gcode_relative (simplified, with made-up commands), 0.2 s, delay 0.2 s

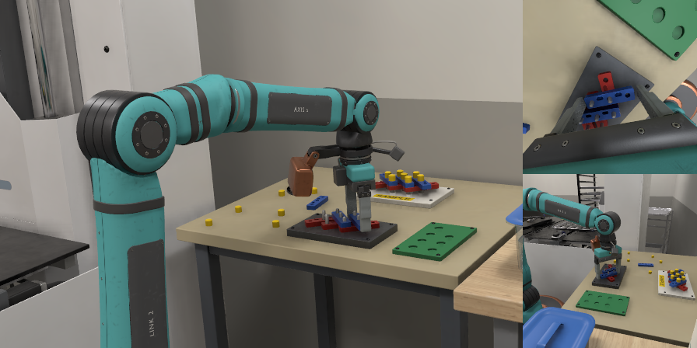R 648 45 39, 0 0 -100, -54 -84 0, 92. Camera -495 -1001 549, 63 74 -25, 74 -66 -8

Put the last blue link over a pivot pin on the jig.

G91 G1 X5.5 Y11.5 Z21.5 A0.0 B0.0 C-1.5 S91.5
